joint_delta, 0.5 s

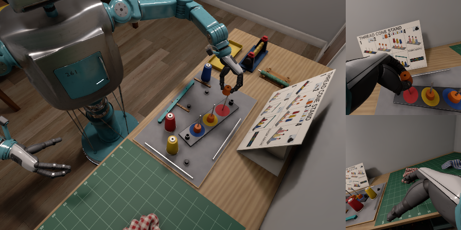R joints 5 64 2 132 75 -40 64, 448 -205 209, 10 86 -50, 99 -12 0, 96, tips 15 -12 123, 21 106 124, 4 106 125. L joints 48 80 -36 99 69 -53 60, 551 462 184, 24 -38 -89, -85 -53 0, 25, tips 15 -28 124, 20 -68 125, 4 -68 125. Torso joints 285. Base. Camera 878 -73 860, -44 33 -84, 59 81 1

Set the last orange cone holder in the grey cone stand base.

R500500500500500500500500 L499491499471505510475485t503475491i500517494m501509496 B500500500
